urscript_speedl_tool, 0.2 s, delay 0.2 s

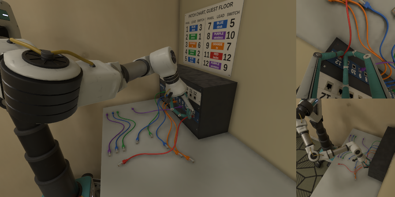R 159 342 562, 37 91 17, -42 0 91, 0, tips 0 -12 198, 3 0 199, -3 2 199. Base. Camera 1262, -3 40 92, 100 6 0

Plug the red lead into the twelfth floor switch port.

speedl(in_tool([0.030, 0.010, -0.007, 0.00, 0.00, 0.00]), a=5)
rq_move(147)
set_thumb([0.000, 0.000, 0.000])
set_index([0.000, 0.000, 0.000])
set_middle([0.000, 0.000, 0.000])
set_base([0.000, 0.000, 0.00])
